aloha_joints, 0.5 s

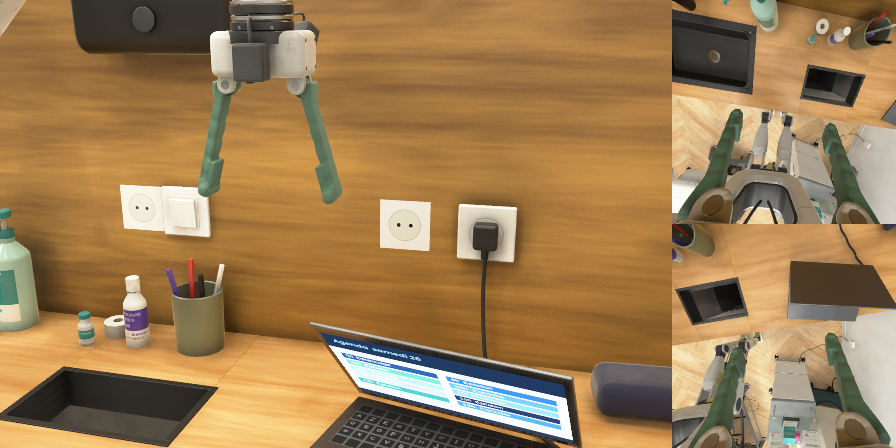R joints 20 134 6 118 -68 39 129, 381 -514 351, 0 0 -100, 0 -100 0, 124. L joints 163 1 -109 98 -62 48 -169, 434 -7 380, 0 0 -100, 0 -100 0, 124. Torso joints 516. Camera -311 -782 527, 92 26 -28, 27 -96 -1
[2.837, 0.012, -1.908, 1.719, -1.087, 0.836, -2.949, 1.00, 0.355, 2.339, 0.098, 2.068, -1.194, 0.688, 2.251, 1.00, 0.516]

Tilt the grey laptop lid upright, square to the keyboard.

[2.838, 0.009, -1.907, 1.718, -1.087, 0.837, -2.948, 1.00, 0.439, 2.258, 0.018, 2.110, -1.193, 0.586, 2.246, 0.68, 0.516]
